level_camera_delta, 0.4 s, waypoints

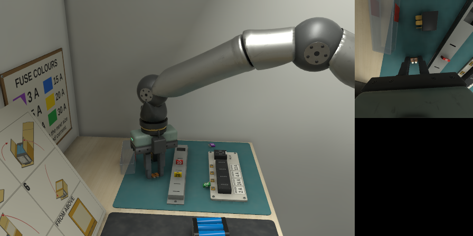R -55 452 741, 0 100 0, 92 0 40, 23. Camera 464, 0 37 93, 100 -1 0

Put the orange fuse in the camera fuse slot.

R500499497500504500485
